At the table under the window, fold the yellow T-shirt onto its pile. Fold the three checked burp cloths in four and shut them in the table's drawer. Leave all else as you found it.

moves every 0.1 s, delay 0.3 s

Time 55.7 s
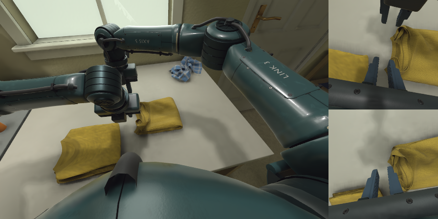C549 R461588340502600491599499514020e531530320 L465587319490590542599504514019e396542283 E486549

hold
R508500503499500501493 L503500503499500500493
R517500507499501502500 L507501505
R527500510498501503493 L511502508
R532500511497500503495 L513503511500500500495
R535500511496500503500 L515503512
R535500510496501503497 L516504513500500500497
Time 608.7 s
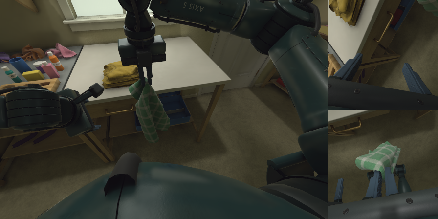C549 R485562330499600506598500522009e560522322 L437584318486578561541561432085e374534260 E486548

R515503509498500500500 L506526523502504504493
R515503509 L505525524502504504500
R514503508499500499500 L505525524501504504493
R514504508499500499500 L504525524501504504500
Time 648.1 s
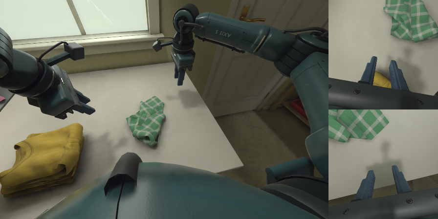C549 R511579357498600506479494598037e579535319 L445567310509591540555529422027e373534258 E486548

R477515498499486499500
R479518497498486499500
R481519498498487499500
R484519499499488499500
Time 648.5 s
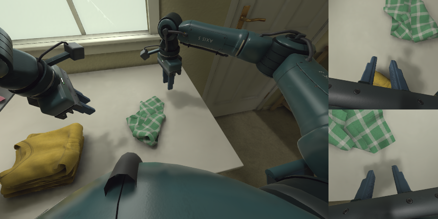C549 R499586356498600504457496590037e567538322 L445567310509591540555529422027e373534258 E486548

R486518499499489499500
R490515499499492500500
R494510499499495500500
R497505499500497500500
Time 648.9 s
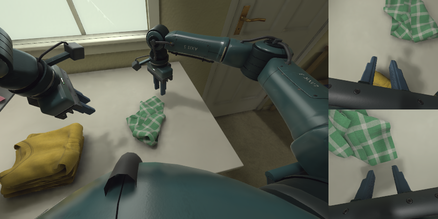C549 R492593356500600501442499582037e561541323 L445567310509591540555529422027e373534258 E486548

hold
hold
hold
R500503501
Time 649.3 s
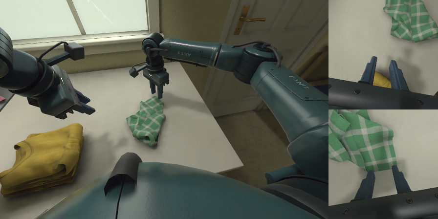C549 R489597355500600500435500576037e558543323 L445567310509591540555529422027e373534258 E486548

R499506502500501500500
R499510502
R498512502500501500500
R498512502
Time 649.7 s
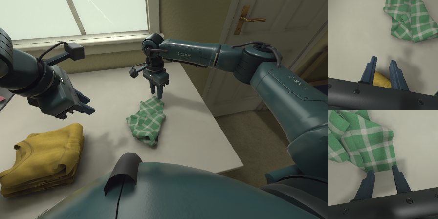C549 R489598356500600500435500576037e558543323 L445567310509591540555529422027e373534258 E486548

R499511502500501501500
R499508502
R500505502500501500500
hold
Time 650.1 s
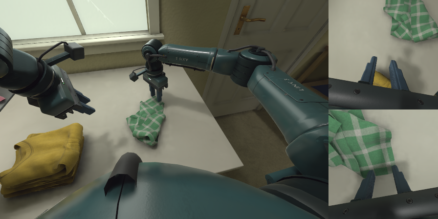C549 R488603356500600500436500577037e557545323 L445567310509591540555529422027e373534258 E486548

R500501500
hold
hold
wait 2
R499500499
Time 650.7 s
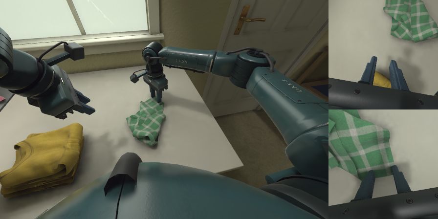C549 R488605357500600500437500578037e556547323 L445567310509591540555529422027e373534258 E486548

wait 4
R500502500
R500503500
R500504500
R500503500
R500504500
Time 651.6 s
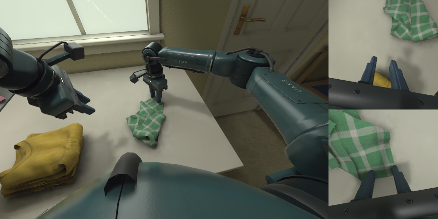C549 R488605357499600500437500578037e556547323 L445567310509591540555529422027e373534258 E486548

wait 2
R500504500500500500493
hold
R500504500500500500493
R501504500500500500493
R501503500500500500493
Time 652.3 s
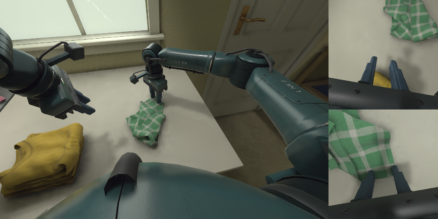C549 R488605357500600500437500578034e556547323 L445567310509591540555530422027e373534258 E486548

R501503500500500500493
R500504500500500500493
R500504500500500500493
R500504500500500500495
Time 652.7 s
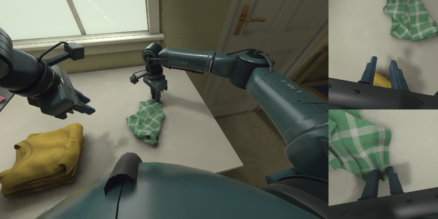C549 R488605357500600500437499578020e556547323 L445567310509591540555530422027e373534258 E486548

R501504500500500500497
R501504500500500500497
hold
R500503501500500500497
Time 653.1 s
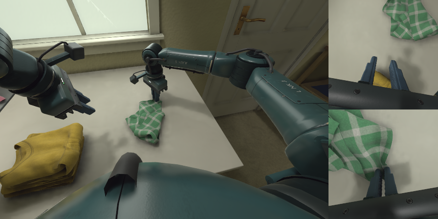C549 R488605357499600501437499578008e556547323 L445567310509591540555530422027e373534258 E486548

hold
R500504500
hold
hold
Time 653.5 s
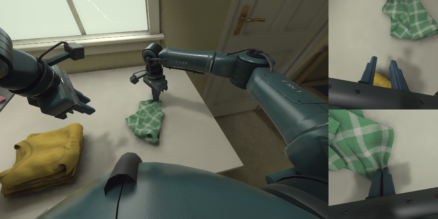C549 R488605357499600501437499578002e556547323 L445567310509591540555530422027e373534258 E486548

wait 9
R500496499500501500500
R500486498501501501500
R500474497503502502500
R500467496503503502500
R500465495503503502500
R500465496503503503500
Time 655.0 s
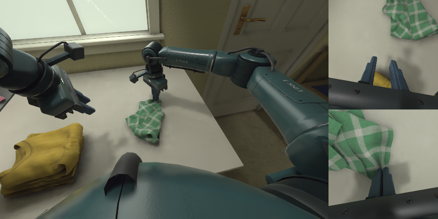C549 R488603356499600501438498578002e557546323 L445567310509591540555529422027e373534258 E486548

R501465496503503503500
R501464496503503502500
R501465497503503502500
R501465497504503502500
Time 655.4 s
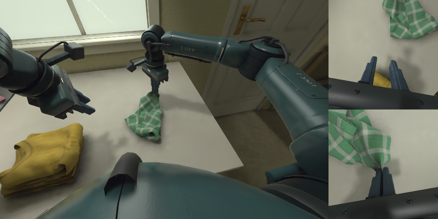C549 R488589354495600507441492580002e561540323 L445567310509591540555529422027e373534258 E486548

R501465497504504503500
R501464497504504503500
R502465498504505503500
R503465498505505502500
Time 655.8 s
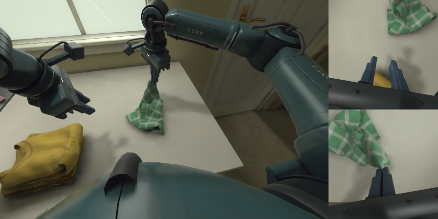C549 R489574353492599512445486582002e564533323 L445567310509591540555529422027e373534258 E486548

R503464499505504502500
R503464499505504502500
R503465499505505503500
R503465499505505503500
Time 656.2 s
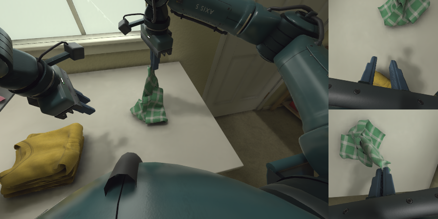C549 R489559352489598519451478585002e565526322 L445567310509591540555529422027e373534258 E486548

R503464499504505503500
R503464499504504502500
R503465499505504502500e500478493
R503465500505505502500e502472489
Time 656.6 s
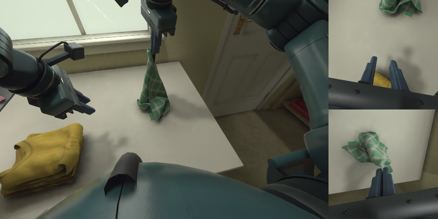C549 R491543351487595527458470586002e566519320 L445567310509591540555529422027e373534258 E486548

R503464500505505502500e501474489
R502464500506505502500e498479491
R502464500506504502500e498479490
R503464501506504502500e499475486
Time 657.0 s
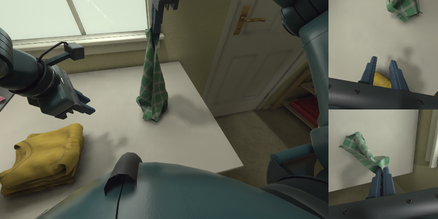C549 R492528351487593534464464586002e567509317 L445567310509591540555529422027e373534258 E486548

R503463501506505502500e498476486
R502463500506505502500
R502464501506505502500e495481488
R503465501506504502500e496478484
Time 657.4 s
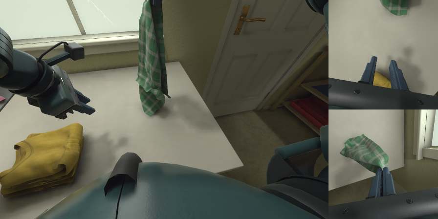C549 R493513351486590542471456585002e566499312 L445567310509591540555529422027e373534258 E486548

R503467501505504502500e496480484
R502471500505504502500
R501479501504503501500
R501486501
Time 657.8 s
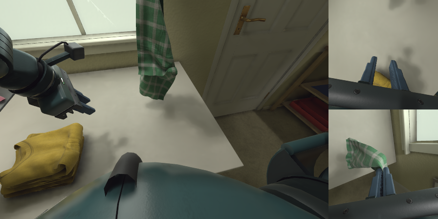C549 R494498351487585550478448583002e564491306 L445567310509591540555529422027e373534258 E486548

R501493501501501500500
R500497500
hold
hold
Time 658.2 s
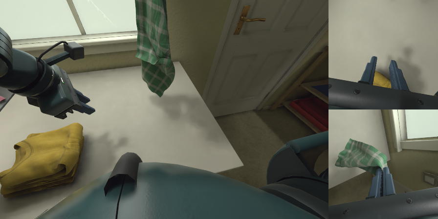C549 R495488351488583555482444581002e561486303 L445566310509591540555529422027e373534258 E486548

hold
hold
hold
hold
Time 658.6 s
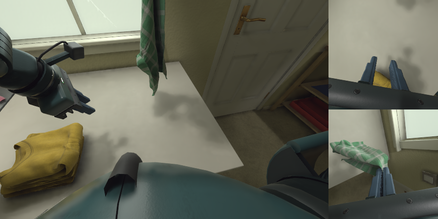C549 R495487351488582556482443580002e561485302 L445566310509591540555529422027e373534258 E486548

hold
hold
hold
hold
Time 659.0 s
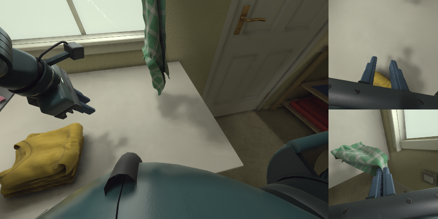C549 R495487351488582556482443580002e561485302 L445566310509591540555529422027e373534258 E486548

hold
hold
hold
hold
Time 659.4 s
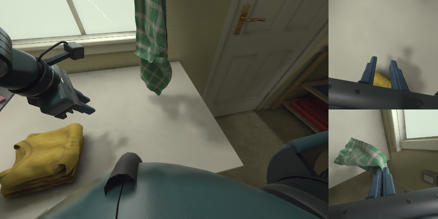C549 R495487351488582556482443580002e561485302 L445566310509591540555529422027e373534258 E486548

hold
hold
hold
hold
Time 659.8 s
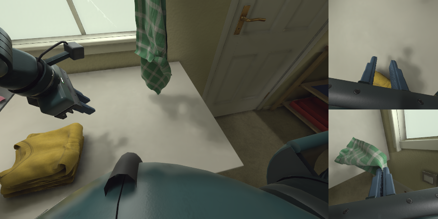C549 R495487351488582556482443580002e561485302 L445566310509591540555529422027e373534258 E486548

hold
hold
hold
hold
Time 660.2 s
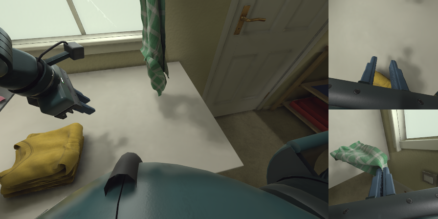C549 R495487351488582556482443580002e561485302 L445566310509591540555529422027e373534258 E486548

hold
hold
hold
hold
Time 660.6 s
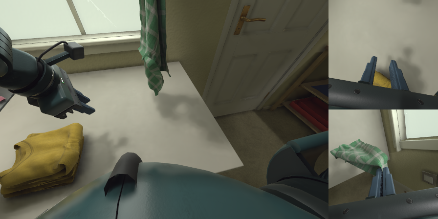C549 R495487351488582556482443580002e561485302 L445566310509591540555529422027e373534258 E486548

hold
hold
hold
hold
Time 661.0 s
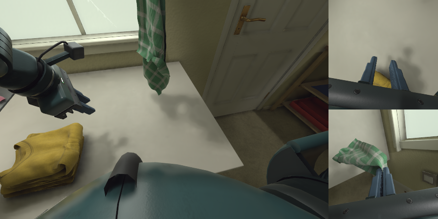C549 R495487351488582556482443580002e561485302 L445566310509591540555529422027e373534258 E486548

hold
hold
hold
hold
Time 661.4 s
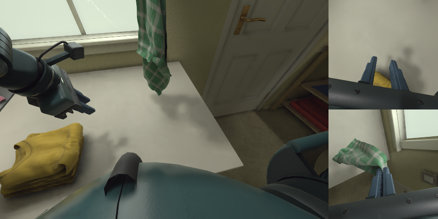C549 R495487351488582556482443580002e561485302 L445566310509591540555529422027e373534258 E486548

hold
hold
hold
hold
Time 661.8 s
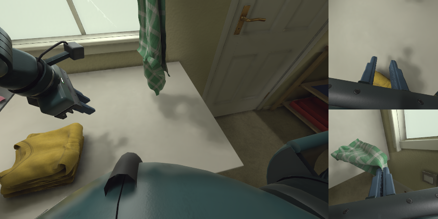C549 R495487351488582556482443580002e561485302 L445566310509591540555529422027e373534258 E486548

hold
hold
hold
hold
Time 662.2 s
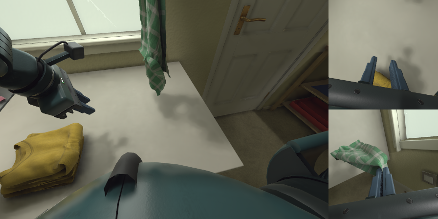C549 R495487351488582556482443580002e561485302 L445566310509591540555529422027e373534258 E486548

hold
hold
hold
hold
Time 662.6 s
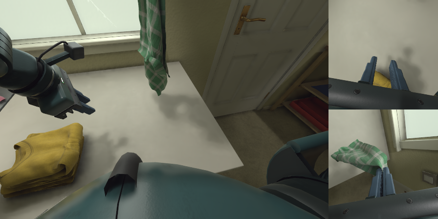C549 R495487351488582556482443580002e561485302 L445566310509591540555529422027e373534258 E486548

hold
hold
R500500500500497500500 L498497503500502497520
R500499500500493500500 L496494506500503494500
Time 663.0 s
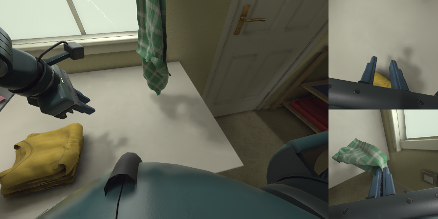C549 R495487351488582556482443580002e561485302 L445566310509591540555529422027e373534258 E486548

R500499501500490500500 L493491510500505490500
R500498501499487500500 L493489512500506488500
R501499500499486500500 L493488513500506487500
R501499500499486500500 L494488513500506487500
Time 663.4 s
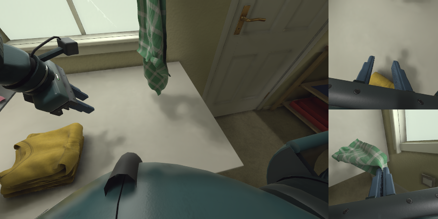C549 R495487351485582555477443579002e562486303 L444565311515590540554526420042e372535256 E486548

R500499500500486500500 L495488513500507487500
R500499500500486500500 L496488512500507487500
R500500500499485500500 L498490510500506487500
R500500500499486500500 L499491508500506487500
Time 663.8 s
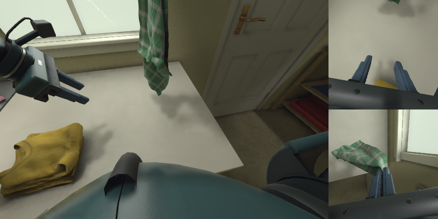C549 R495487351474583549461444574002e565488304 L441560317536586537550516415047e369537250 E486548

R500499500499488500500 L500492508501506487500
R500499500500490500500 L501493508502506487500
R500500500500491499500 L502494507503506487500
R501500500500492499500 L503493508503506487500
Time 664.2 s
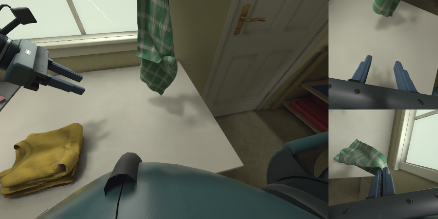C549 R495486351465583542447445564002e567491306 L440555321555577532543507410047e368540247 E486548

R500500500500492500500 L505493508503506487500
R501500501500492500500 L507493508503506487500
R501500501500492500500 L508493508502506487500e503509505
R500500500500492499500 L509494508502506487500e504509507
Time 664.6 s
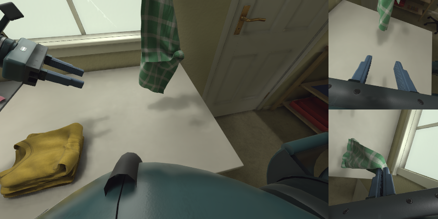C549 R495486351460584537439446557002e567492307 L441552324571564529536502407047e368544247 E486548

R500500500500492499500 L510494509503506487500e505510509
R500501500499492500500 L511494509503506487500
R500500500500492500500 L512494508503506487500
R500500501500492500500 L513495508503506487500
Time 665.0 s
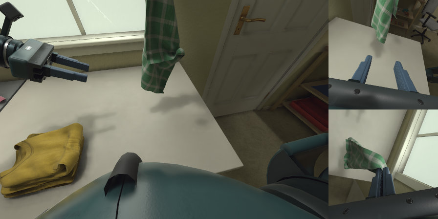C549 R496486351457584532432446550002e567493308 L445550328584548524527499404047e370549249 E486548

R500500500500492500500 L514495508503506487500
R500500500500492500500 L515495507502506487500
R500500501500493499500 L515496506502505488500
R500500500500494499500 L514497505502504490500
